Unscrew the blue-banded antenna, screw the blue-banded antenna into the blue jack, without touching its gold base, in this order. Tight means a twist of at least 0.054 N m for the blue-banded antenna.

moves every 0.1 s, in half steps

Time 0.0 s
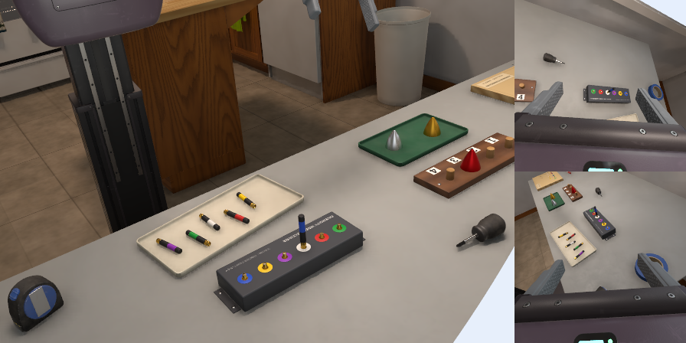C530 R400577400584552517513510401110e304527456 L532561471511561421416464460110e521554590

R500498503 L500498503500500500492
L497506498500502497500
L493520492499504494485
L489532484502506491500
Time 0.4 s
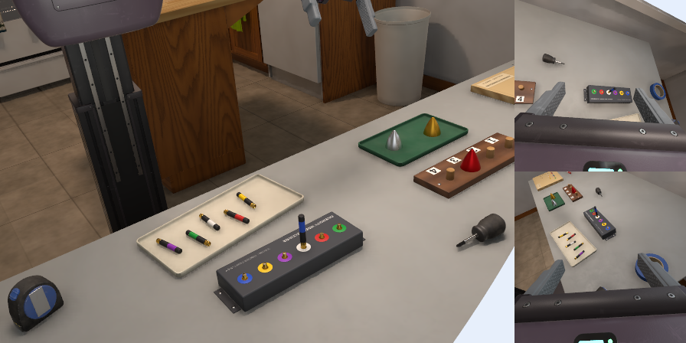C530 R401577400584552517513511401110e304527456 L531564470511561421414466462096e520555590

L489538479501510488484
L487542475502510487500
L485544471501510486492
L483540469500510487500
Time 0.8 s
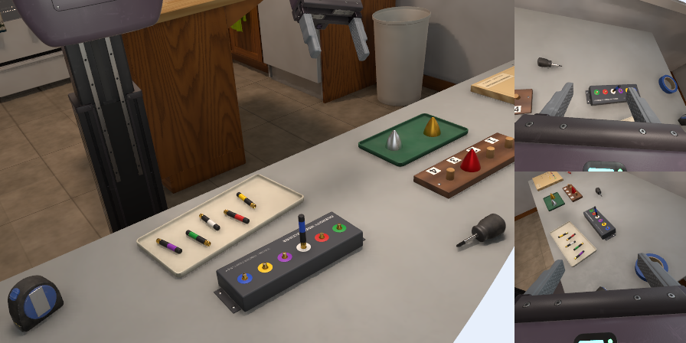C530 R400577400584552517513510401110e304527456 L528573463511561421408476468079e522553590

L483538469501510488492
L483536467501510486500
L481536465501510486493
L479534464502512487500
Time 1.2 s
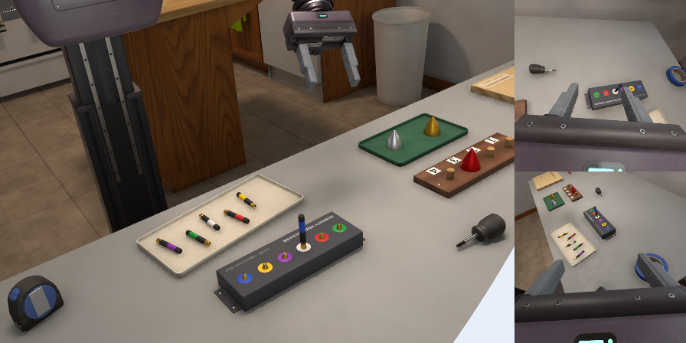C530 R400577400584552517513510401110e304527456 L524582455511561422404486476064e527547585

L482532464500512487492
L485530466504508488500
L486530469512508491500
L481528468519508495493
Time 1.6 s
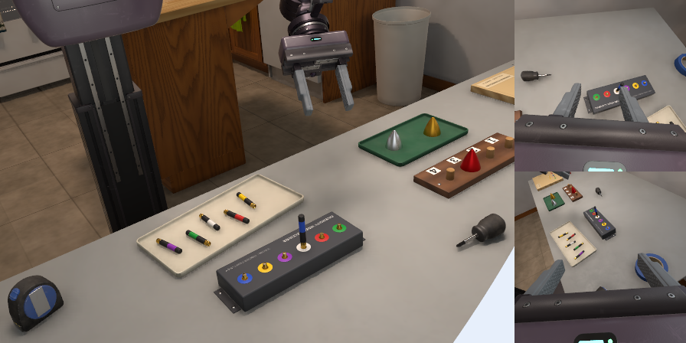C530 R400577400584552517513510401110e304527456 L521589447511566425402495482050e532548575

L475532466527508498500
L475530463531508499492
L476530462533506500500
L475528463534506501492e494510370
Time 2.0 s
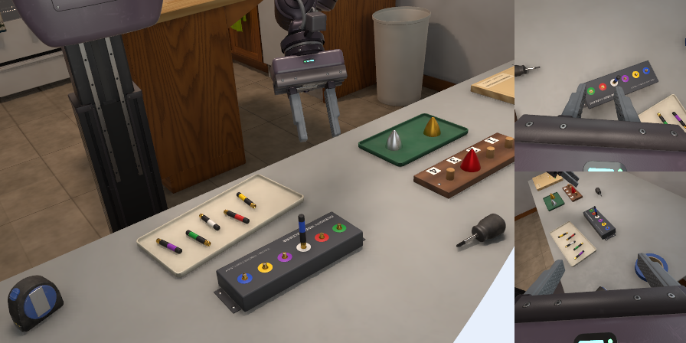C530 R400577400584552517513511401110e304527456 L515597438507581442401499487035e530561551

L475528466536508499500e499482376
L477526467533508500493e499460386
L477528467533506500500e498440393
L479530469534506501500e495426398
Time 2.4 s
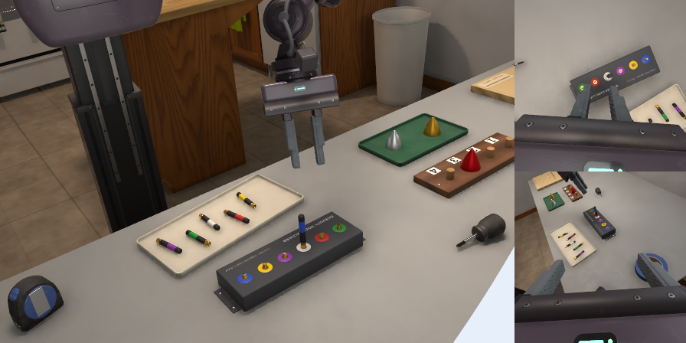C530 R400577400584552517513510401110e304527457 L510604430505594465400502493026e530553526

L482532471533508503500e482428398
L484534475533508503500e467438405
R500498503 L486536482533508503500e455440408
L490530490529508502500e449448416
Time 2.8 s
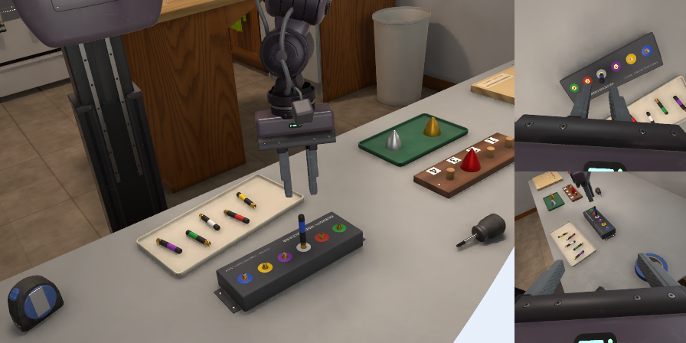C530 R400577399584552517513510401110e304527457 L506612424501600490400501499026e523538505

L495522496523508503500e450464434
L497514500516506502500e458478453
L500506503507504500500e475492476
hold
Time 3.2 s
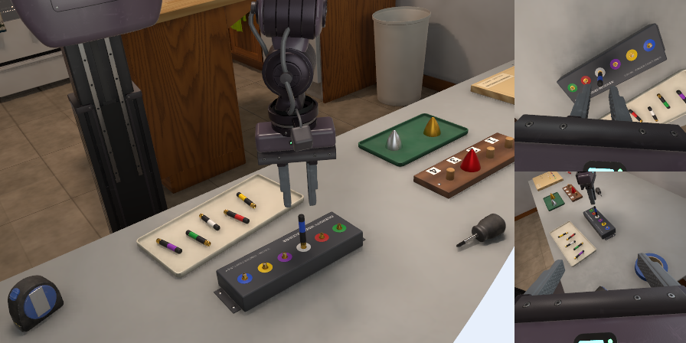C530 R400577400584552517513511401110e304526457 L506615424500600500400500503026e516533495

hold
hold
hold
hold
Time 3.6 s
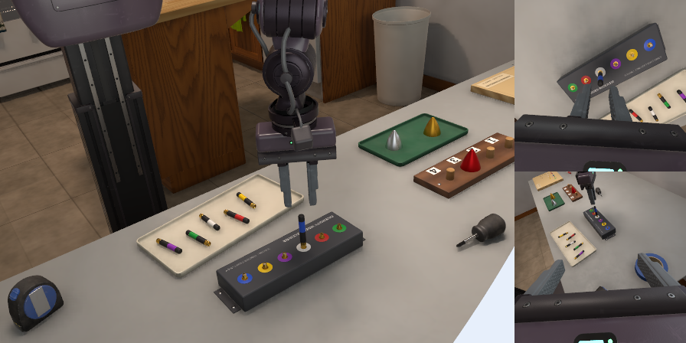C530 R400577400584552517513511401110e304527457 L506615424500600500400500503026e516533495

L499498504
hold
L501498506
hold
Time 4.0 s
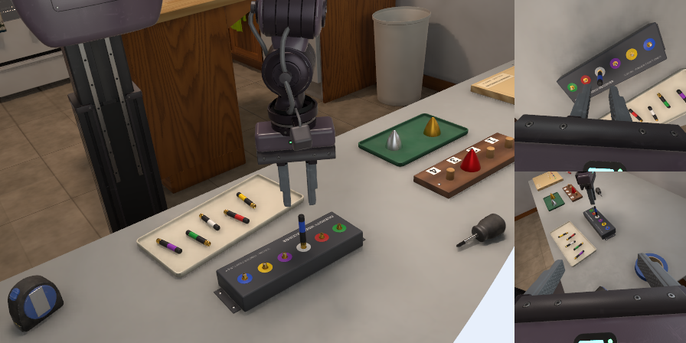C530 R400577400584552517513511401110e304527457 L506615424500600500400500503026e516533495

hold
L500514503e492498494
L500532503e488498489
L500540503e487500490
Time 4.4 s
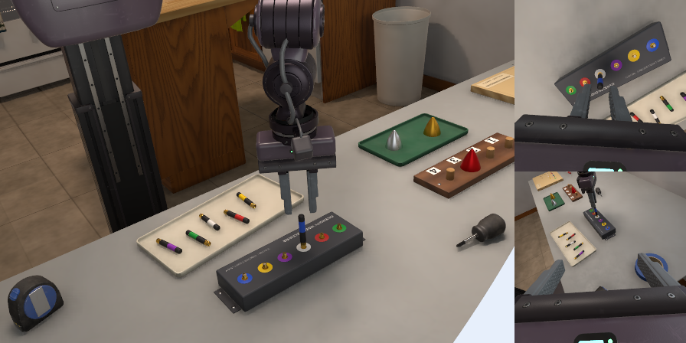C530 R400577400584552517513510401110e304527457 L506620424500600500400500503026e516533495

L500542503e486504489
L500540503e484506488
L500534503e484504488
L500524503
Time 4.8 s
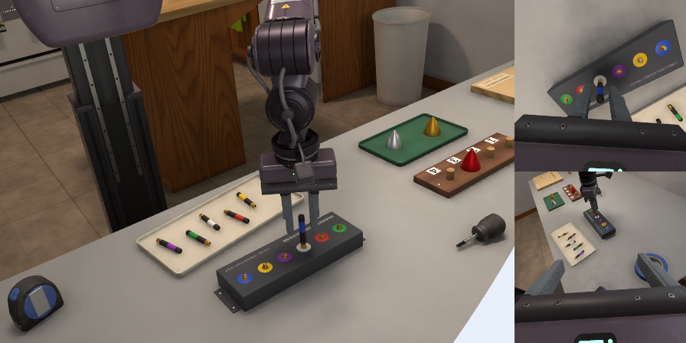C530 R400577400584552517513511401110e304527457 L506628424500600501400500503026e514533493

L500514503
L501508506
hold
hold
L500498503
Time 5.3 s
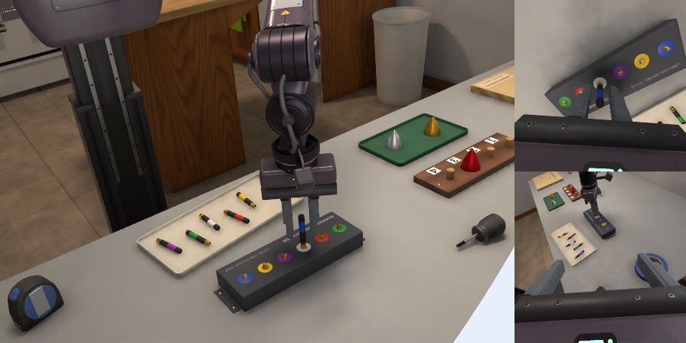C530 R400577400584552517513510401110e304527457 L506630424500600500400500503026e513534493

L500498503500500500474
hold
hold
hold
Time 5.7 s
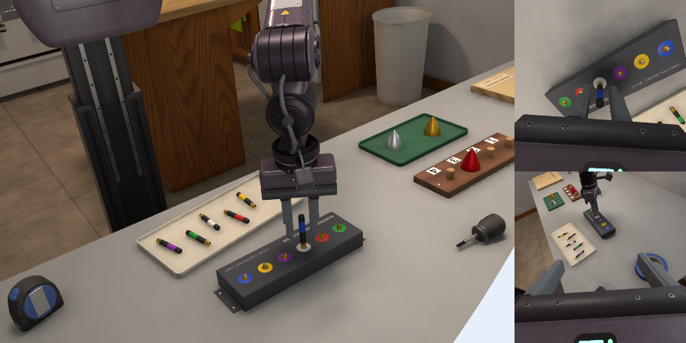C530 R400577400584552517513511401110e304527457 L506630424500600500400500503026e513534493

hold
hold
hold
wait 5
L501498506
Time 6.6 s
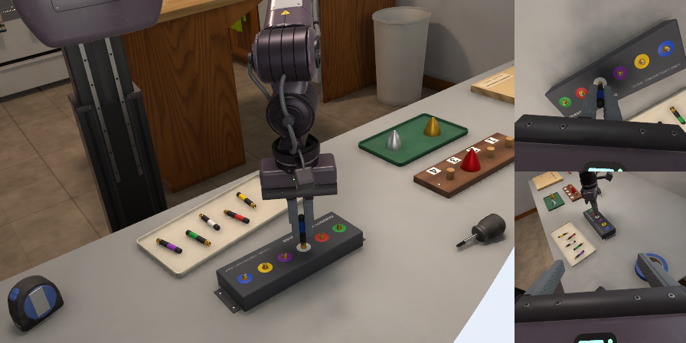C530 R400577400584552517513511401110e304527457 L506630424500600500400500503009e513534493

hold
hold
L501498506500454500500
L501498506500406500500
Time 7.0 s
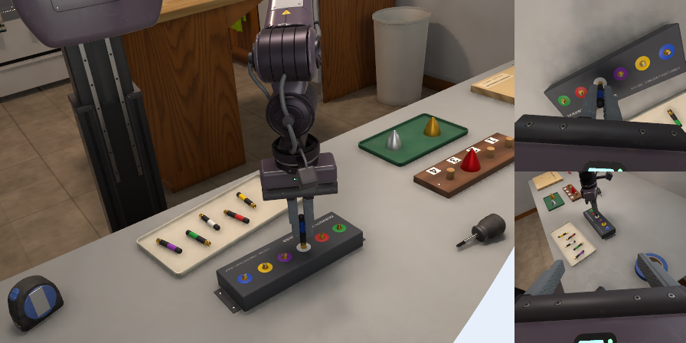C530 R400577399584552517513511401110e304527457 L506630424500600500401500489009e513535493

L499498504500392500500
L499498504500392500500
L499498504500390500500
L499498504500390500500
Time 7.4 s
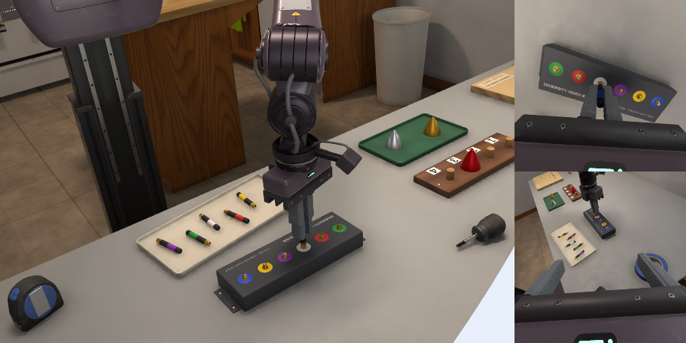C530 R400577400584552517513511401110e304527457 L506630424500600500442500419009e513539494

L499498504500392500500
L499498504500392500500
L499498504500392500500e492502497
L499498504500392500500
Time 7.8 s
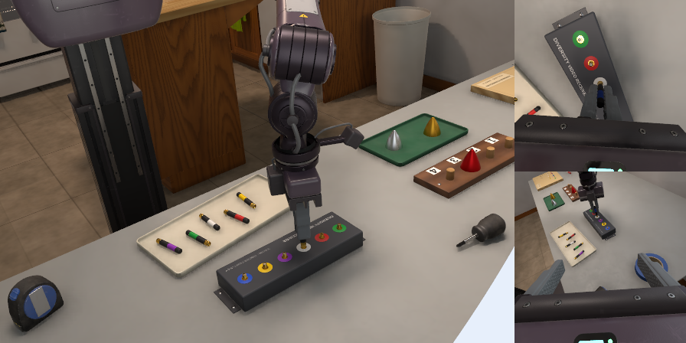C530 R400577400584552517513511401110e304526457 L506630424500600500521500402009e513542495

L499498504500390500500e492498491
L499498504500390500500
L499498504500392500500e492498491
L499498504502392501500e492492494
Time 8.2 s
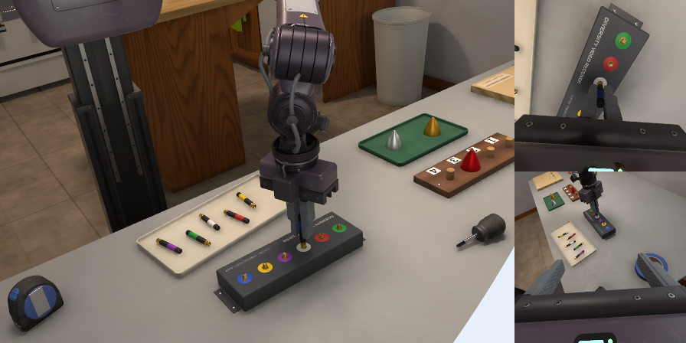C530 R400577400584552517513511401110e304526457 L506630424500600500587500450009e513542495

L499498504499392502500
L499498504500392500500e492502494
L499498504502390501500
L499498504500398503510e495494494
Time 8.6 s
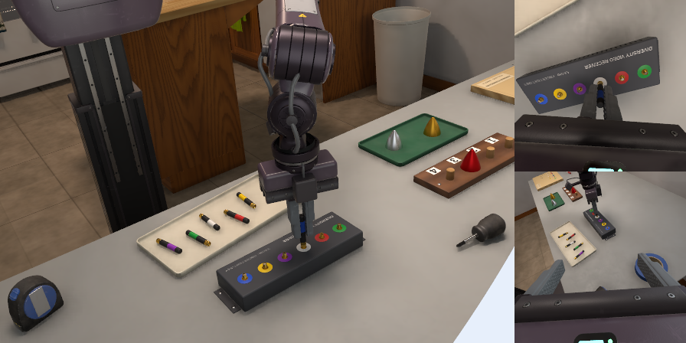C530 R400577400584552517513510401110e304526457 L506630424500600500595500531009e513543495

L499498504499438502509
L499498504500480500500
hold
hold
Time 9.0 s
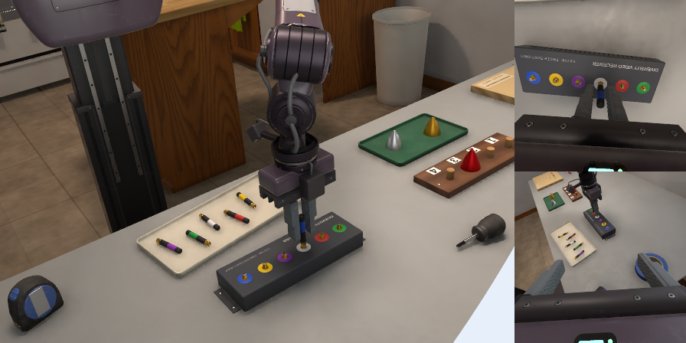C530 R400577400584552517513511401110e304527457 L506630424500600500583500556018e513542495

L502498504
hold
hold
hold
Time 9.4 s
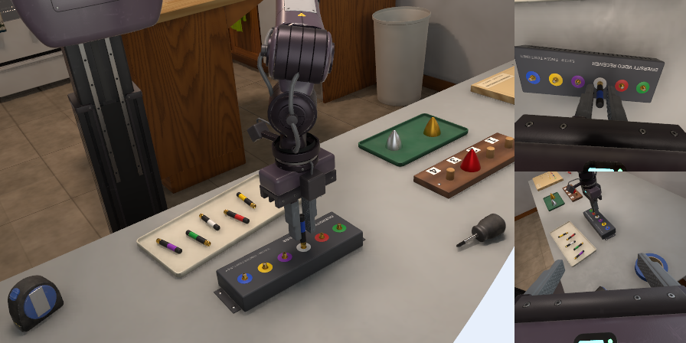C530 R400577400584552517513511401110e304527457 L506630424500600500583500556018e513542495

L500498503500546500500
L502498501500592500500
L502498501500606500500
L500498503500608500500e493478490
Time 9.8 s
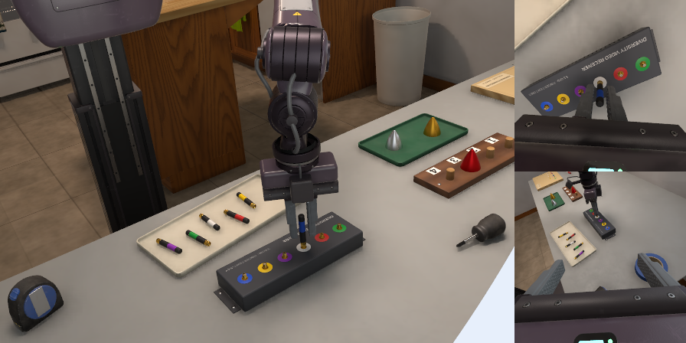C530 R400577400584552517513511401110e304527457 L506630424500600500600500494018e513540494

L499498504500610500500
L502498504498610499500
L502500504499608502500
L502498504500608500500
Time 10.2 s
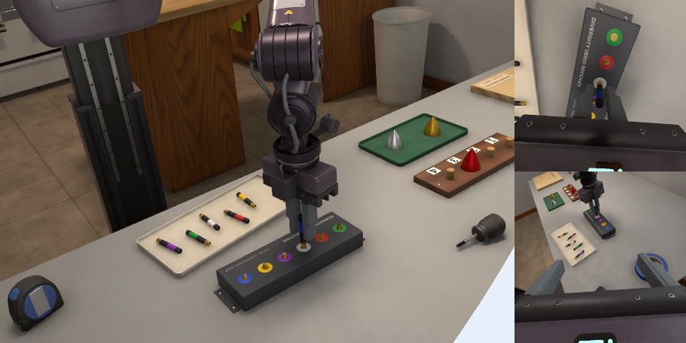C530 R400577400584552517513510401110e304526457 L506630424500600500562500422018e513535493

L500498503498610499500e492476487
L499498504500610500500
L499498504500608500500
L500498503499608502500
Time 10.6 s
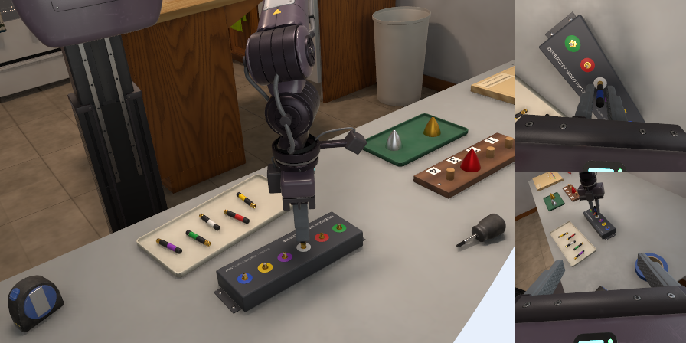C530 R400577400584552517513511401110e304527457 L506630424500600500483500402018e513530492

L500498503499608502500
L500498503498608499500
L499498504498608499500e487472488
L502498504500608500500
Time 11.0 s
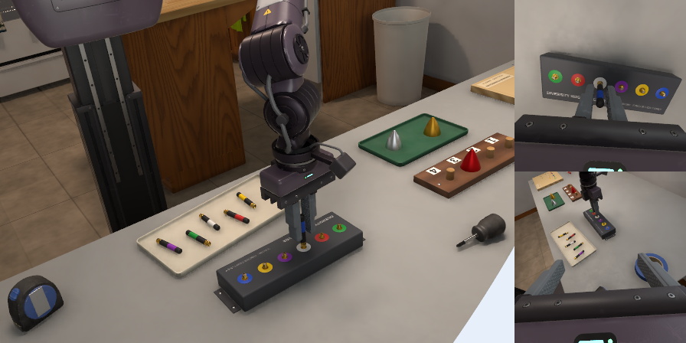C530 R400577400584552517513511401110e304527457 L506630424500600500415500447018e511524490

L502498504500608500500e490494490
L500498503500608500500e497506498
Re506504495 L502500504500608500500e495508496
L500498503499610502500e494504498
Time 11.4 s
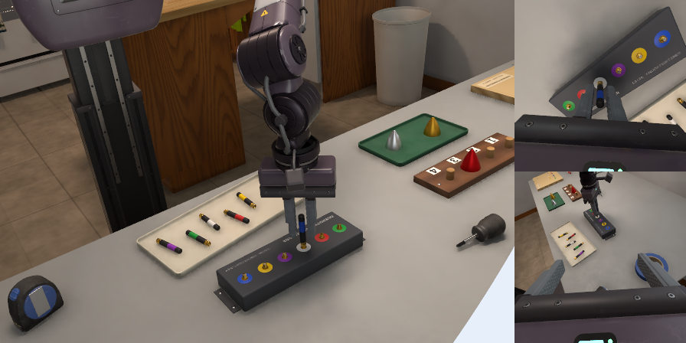C530 R400577399584552517513510401110e304528457 L506629424500600500404500527018e511523490

L500496503499608502500e492500497
L500502507500608500500e495508494
L500498503498610499500e495504496
L502498504498608499500e495500496
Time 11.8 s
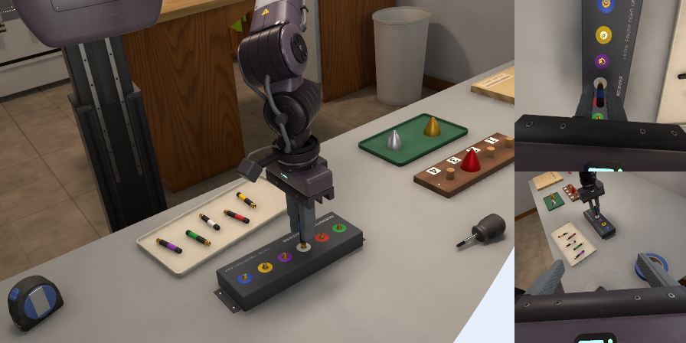C530 R400577400584552517513511401110e304527457 L506630424500600500456500590018e511523490

L500498503500608500500
L500498503500602500500
L500498503500562500500
L500498503500520500500
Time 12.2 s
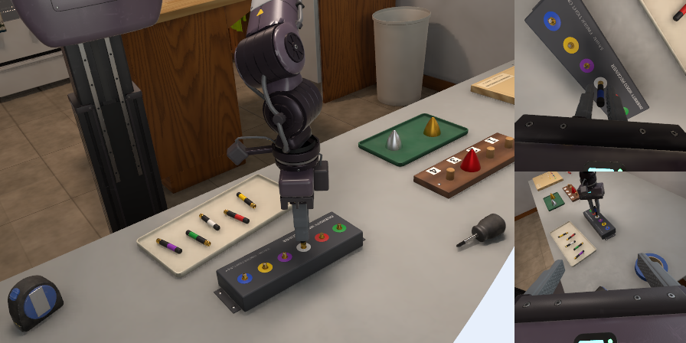C530 R400577400584552517513510401110e304526457 L506630424500600500514500599018e509519489

hold
L502498504500500500482
hold
hold
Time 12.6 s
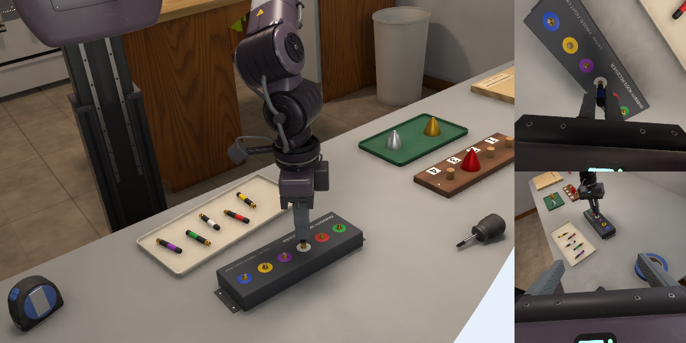C530 R400577400584552517513511401110e304526457 L506630424500600500514500599010e509519489

hold
hold
hold
L500500503500454500500
L500500503500406500500
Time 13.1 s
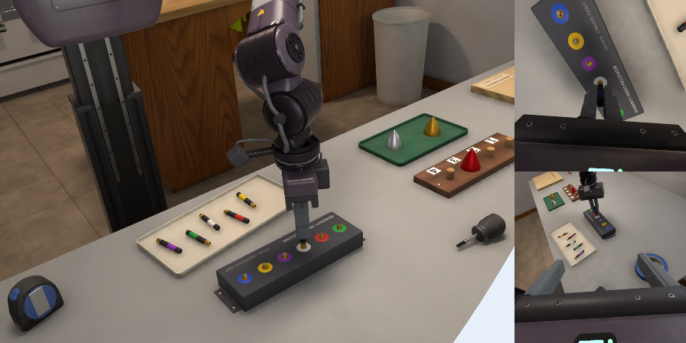C530 R400577400584552517513510401110e304526457 L506630424500600500489500599009e510520489

L500500503499392502500
L500500503499392502500
L500500503500390500500
L500500503500390500500
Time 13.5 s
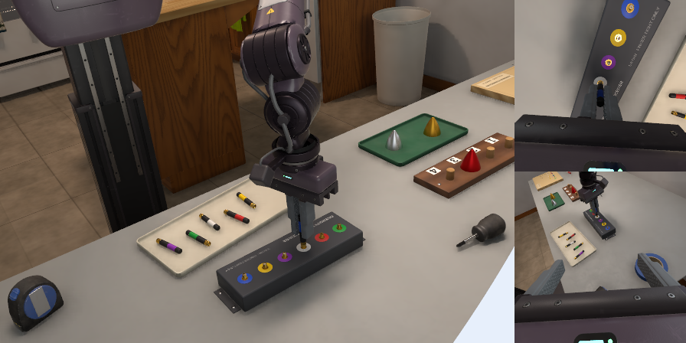C530 R400577400584552517513510401110e304526457 L506629424500600500419500558009e512526491

L500500503499392502500
L500500503499392502500
L500500503500392500500
L502500501500392500500
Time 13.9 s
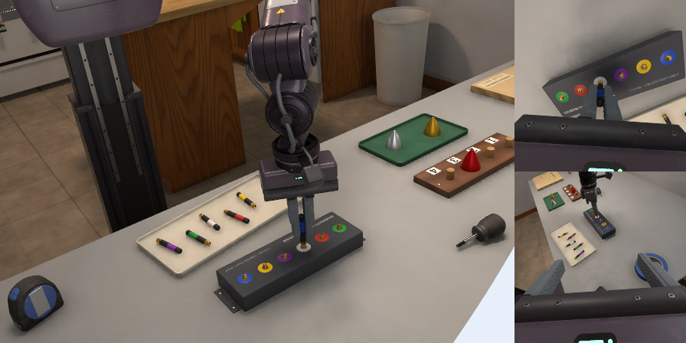C530 R400577400584552517513510401110e304526457 L506629424500600500402500479009e513532492

L502500501499390502500
L502500501500390500500
L502500501500392500500
L502500501498392499500
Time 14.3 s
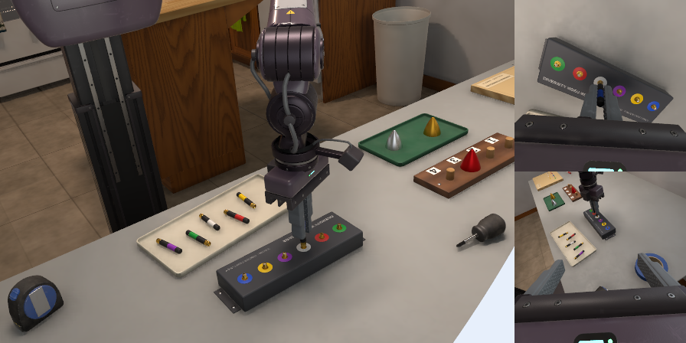C530 R400577400584552517513510401110e304526457 L506629424500600500450500413009e513537493

L502500501500390500500
L503500502499390502500
L503500502498392499500
L503500502500392500500
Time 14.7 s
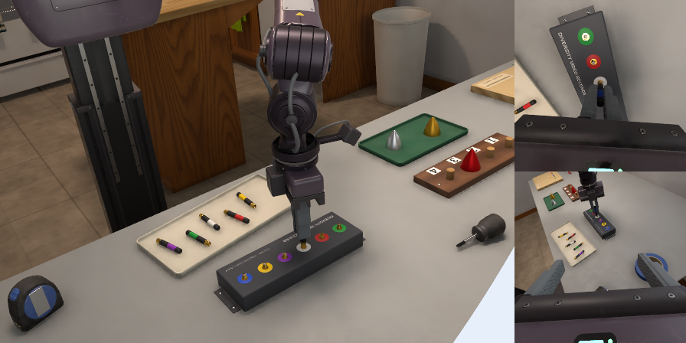C530 R400577400584552517513511401110e304527457 L506629424500600500531500405009e513541495

L502500504500392500500e492508497
L502500504500392500500e495500496
L502500504500392500500e493498492
L502500504500390500500
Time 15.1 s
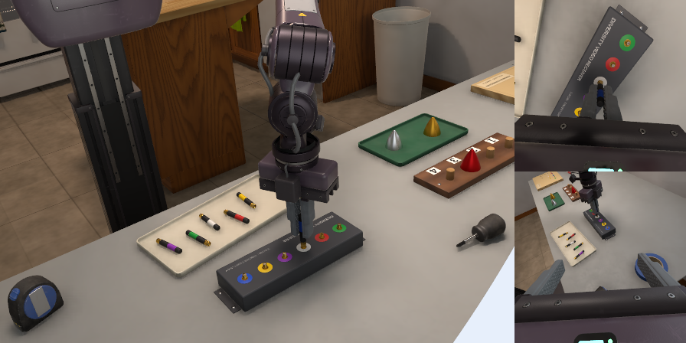C530 R400577400584552517513511401110e304527457 L506629424500600500591500459009e513542495

L502500504500390500500e494500495
L502500504500392500500
L502500504500392500500e493496492
L502500504500398500510
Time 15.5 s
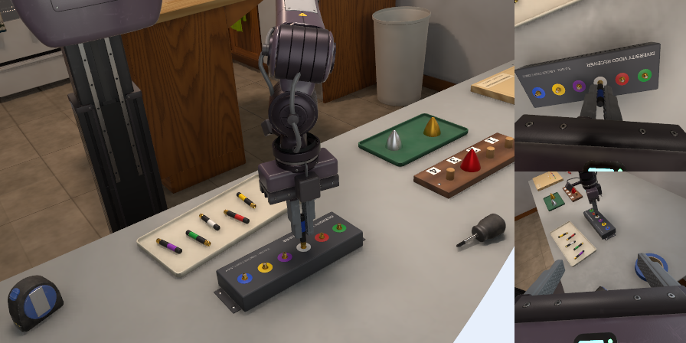C530 R400577400584552517513510401110e304526457 L506629424500600500592500540009e513542495

L500500503500438500509
L500500503500478500500
hold
L499498504
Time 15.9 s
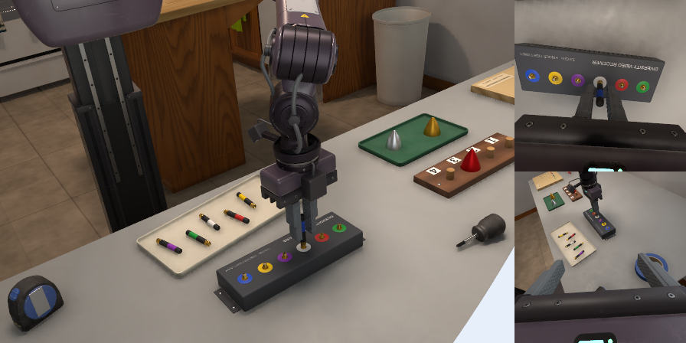C530 R400577400584552517513511401110e304526457 L506630424500600500582500557018e512543495

hold
hold
hold
hold
L500500503500548500500
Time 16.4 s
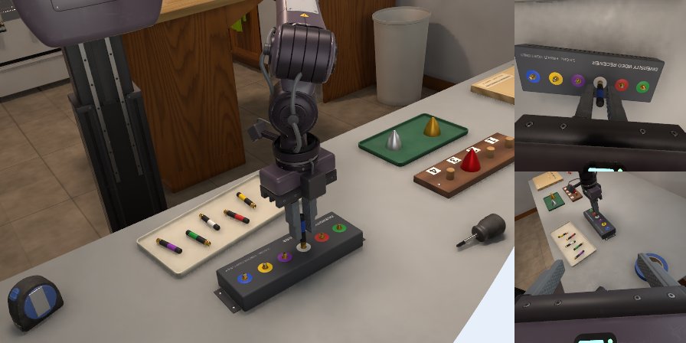C530 R400577400584552517513510401110e304526457 L506629424500600500583500556018e513543495

L500498503500594500500
L500496503499608502500
L500498503499608502500e498478493
L500500503498608499500
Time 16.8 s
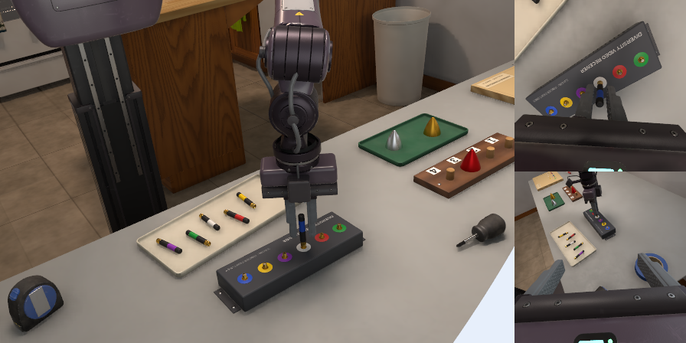C530 R400577400584552517513511401110e304526457 L506630424499600500598501483018e513539494

L500498503498608499500
L499498504500608500500
L499498504500608500500
L500498503500610500500
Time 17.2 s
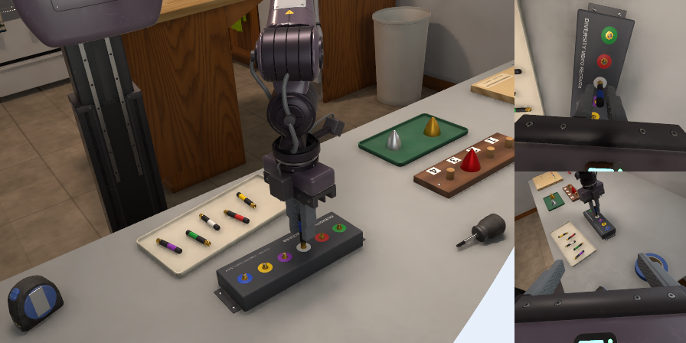C530 R400577400584552517513511401110e304526457 L506629424500600500553500415018e513535493

L500498503500610500500e490476490
L502496504498608499500
L502498504498608499500
L502500504500608500500
